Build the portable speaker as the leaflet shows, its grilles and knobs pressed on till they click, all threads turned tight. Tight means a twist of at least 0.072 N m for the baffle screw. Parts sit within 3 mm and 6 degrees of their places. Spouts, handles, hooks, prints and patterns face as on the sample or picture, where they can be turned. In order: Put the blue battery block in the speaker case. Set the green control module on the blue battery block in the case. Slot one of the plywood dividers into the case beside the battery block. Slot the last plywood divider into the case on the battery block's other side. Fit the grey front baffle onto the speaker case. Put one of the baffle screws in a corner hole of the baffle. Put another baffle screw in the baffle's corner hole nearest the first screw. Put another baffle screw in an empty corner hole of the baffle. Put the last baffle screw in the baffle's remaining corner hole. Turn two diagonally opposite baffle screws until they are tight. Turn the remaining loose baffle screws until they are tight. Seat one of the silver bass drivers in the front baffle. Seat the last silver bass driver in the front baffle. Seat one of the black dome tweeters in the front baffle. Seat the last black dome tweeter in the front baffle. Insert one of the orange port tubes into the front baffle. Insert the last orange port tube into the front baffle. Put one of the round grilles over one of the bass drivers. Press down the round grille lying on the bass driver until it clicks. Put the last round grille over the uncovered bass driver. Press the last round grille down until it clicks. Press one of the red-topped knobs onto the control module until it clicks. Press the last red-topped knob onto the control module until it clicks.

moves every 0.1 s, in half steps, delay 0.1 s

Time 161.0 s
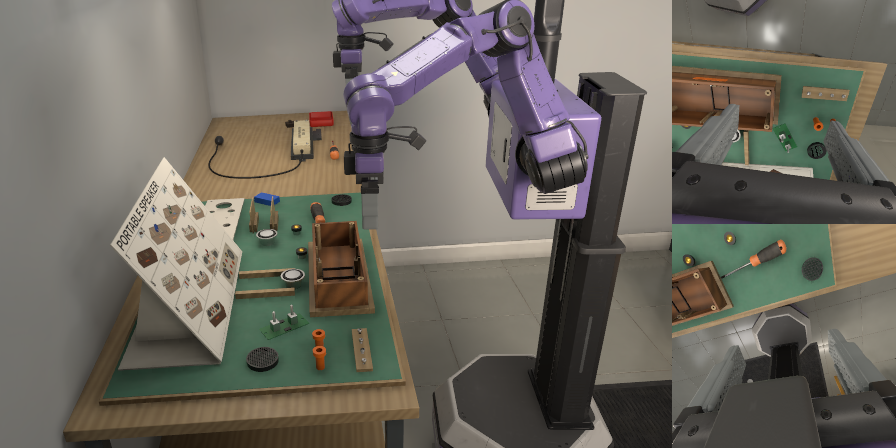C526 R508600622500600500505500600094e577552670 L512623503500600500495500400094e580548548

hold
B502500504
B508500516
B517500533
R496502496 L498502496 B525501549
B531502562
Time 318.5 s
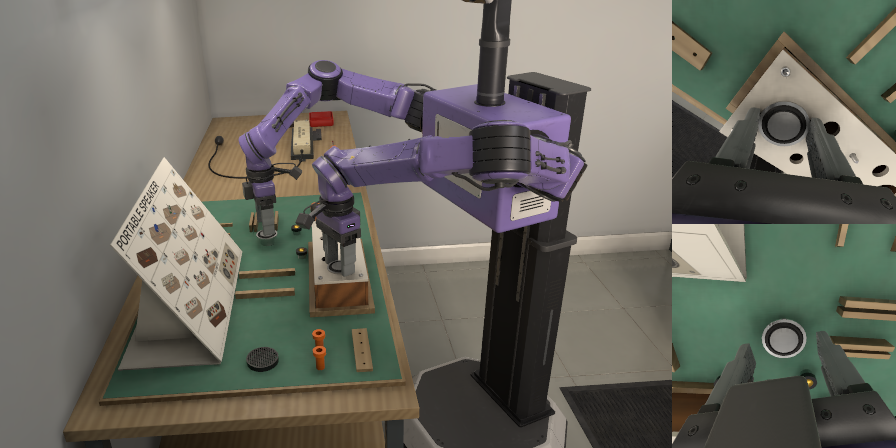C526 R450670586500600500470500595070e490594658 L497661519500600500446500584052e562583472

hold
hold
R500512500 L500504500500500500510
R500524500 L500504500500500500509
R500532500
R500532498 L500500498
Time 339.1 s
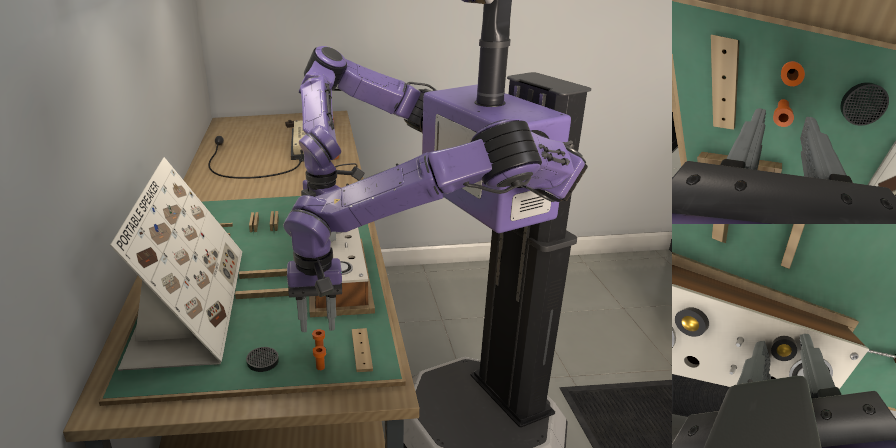C526 R488661553500600500445500584034e491581634 L486669477500600500400500495040e564583470

R500482500 L500522500
R500464506500496498500 L500512500500500500473
R504456528498480496500
R508456558496460494500
R513468599493434492500e501524620
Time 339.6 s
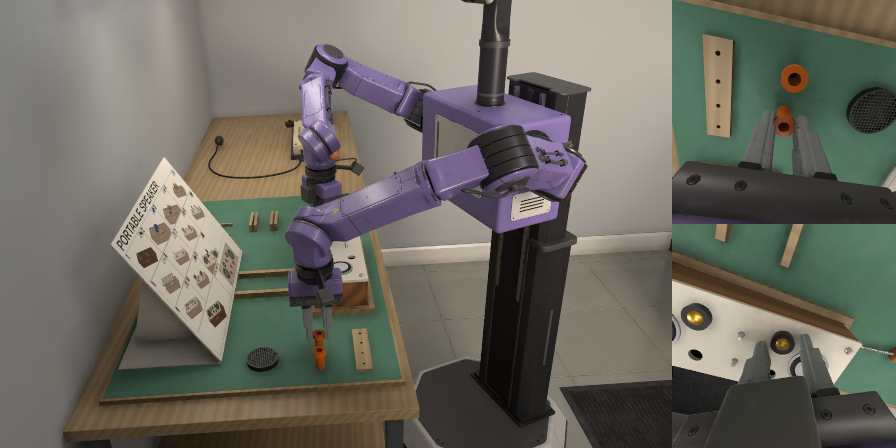C526 R488656555501600500442501581034e492579638 L486672476500600500400500495023e563584470

R518480631491414489540e505548654
R521496655489400489540e517570675 L500500502
R522508665485392487536e536584682 L500496502
R525516669483390489500e557594680 L500480502
R525522669481388489500 L502456506
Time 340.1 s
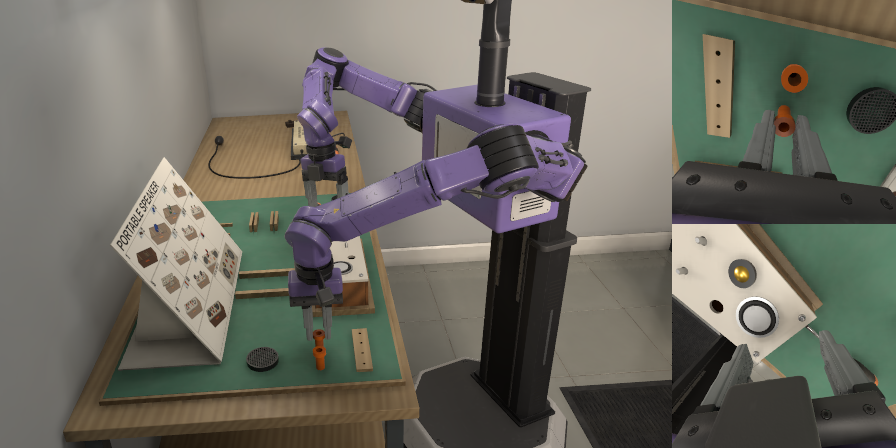C526 R492654584510599494405512528076e496591670 L486672477500600500400500495023e563584470

R527526669479388492500 L506426528
R527532669477390494500 L512406555
R527536669473390494500 L521402593
R527542669471392494500 L527406620e519436535
R526546665470394496500 L531420642e513438541
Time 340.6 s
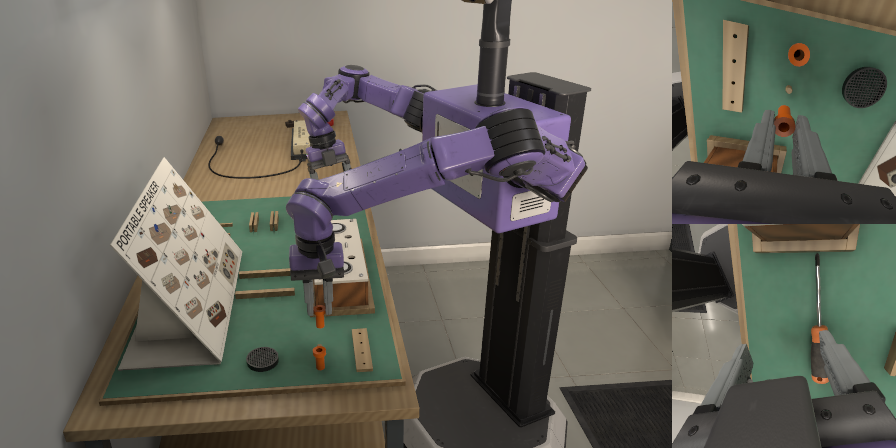C526 R496658613520597489409514462076e519610699 L488658485499600500400499495023e567574474

R526552657470400496500 L533432654e506442548
R522554637472412498500 L534444660e498444556
R519556615476426498500 L536454664e493448565
R514552583482446499500 L536466668e487454571
R510546555490464499500 L537476670e484460575
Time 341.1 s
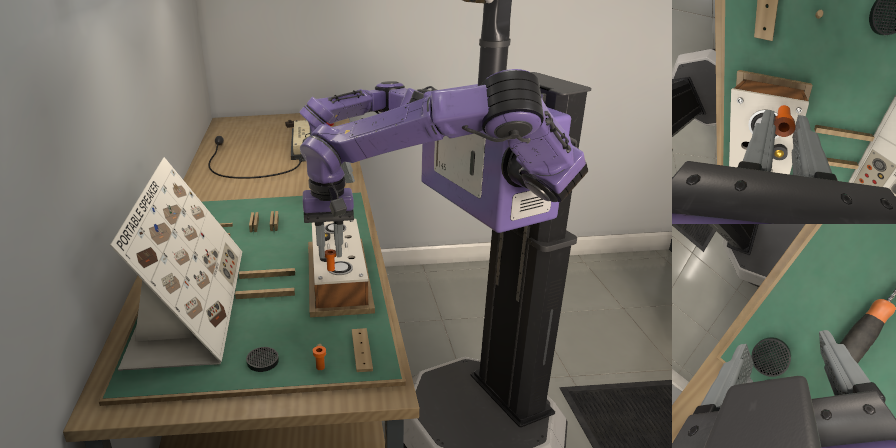C526 R499668640529594485447503415076e544623707 L494645515500600499400500495023e567563485

R504532530 L537490670
L536504662502498500500
R500506504500498500500 L533524644
L527538618
L518546581
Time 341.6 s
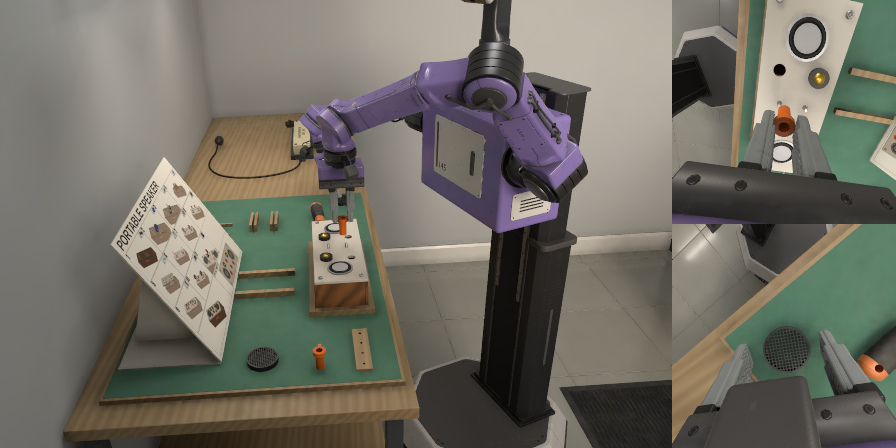C526 R500673645531594485457500410076e547625708 L500645546500600499400500494023e562558501

L510546547
R500500498 L503534520
hold
hold
hold
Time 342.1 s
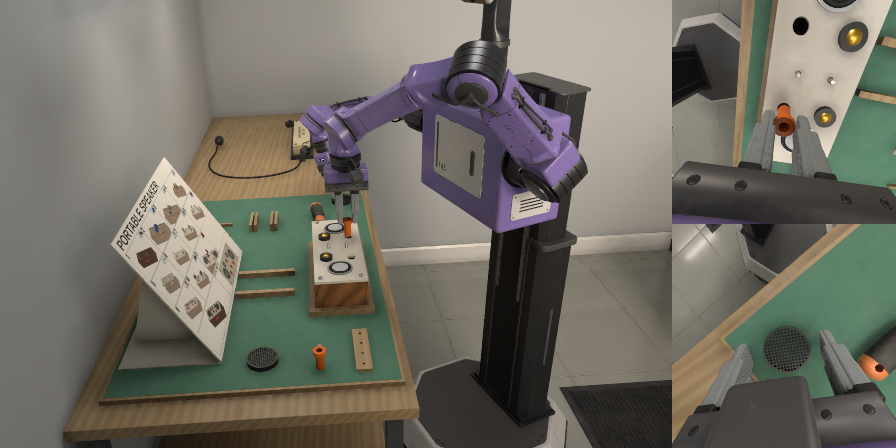C526 R500673645531594485457500410076e547625708 L502652554500600500400500494023e558559505

hold
L500500500
L500504500
L500510500
L502514500
L502516500
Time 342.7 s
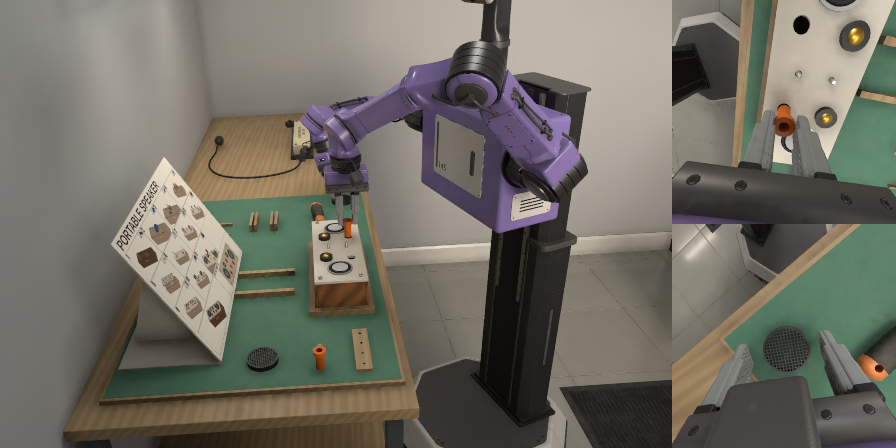C526 R500673645531594485457500410076e547625708 L502653554500600500400500494023e558560505

L500516500
L500518500
L500520500
L500522500
L500522500
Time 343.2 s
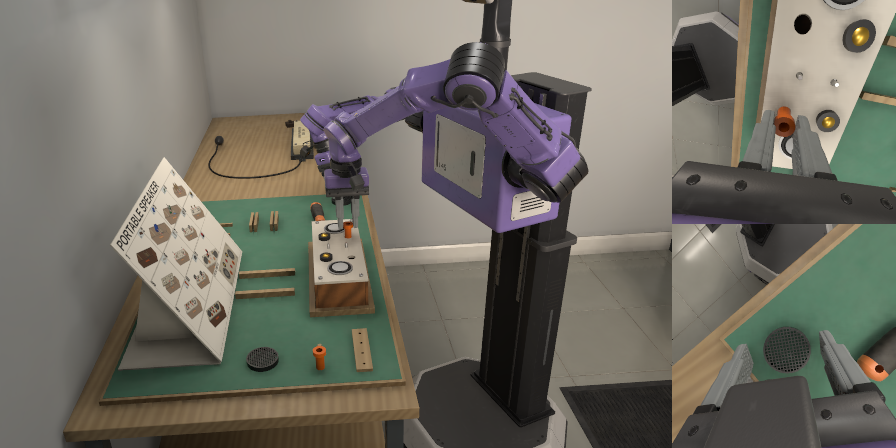C526 R500673645531594485457500410076e547625708 L502655554500600500400500494023e557560505

L500522500
L500522500
L500522500
L500524500
L500524500e488512497
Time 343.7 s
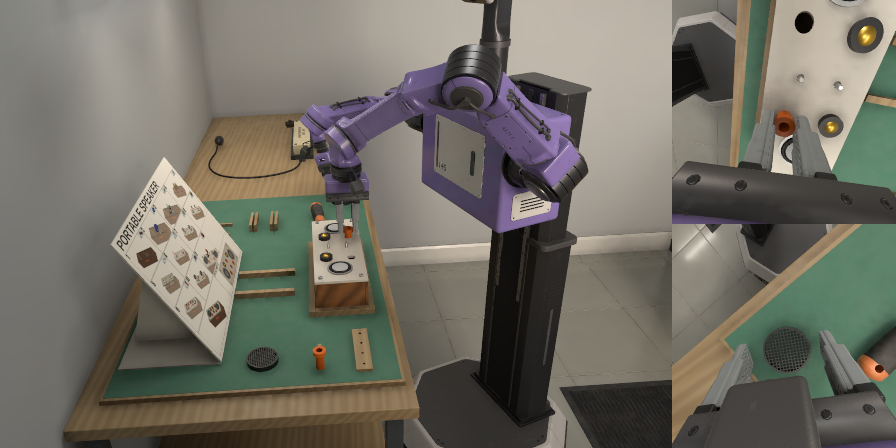C526 R500673645531594485457500410076e547625708 L502658554500600500400500494023e556561506

L500524500
L500522500
L500522500
L500522502
hold
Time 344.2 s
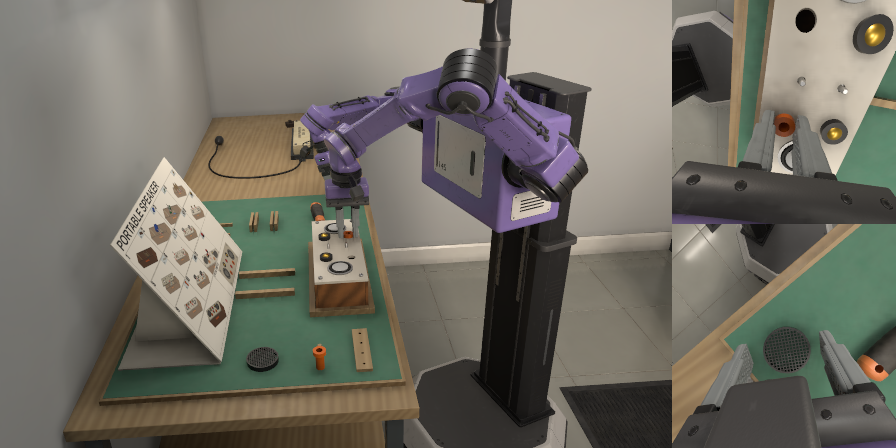C526 R500673645531594485457500410076e547625708 L502661554500600500400500494023e555563505

L498500500
L500500500
hold
hold
hold
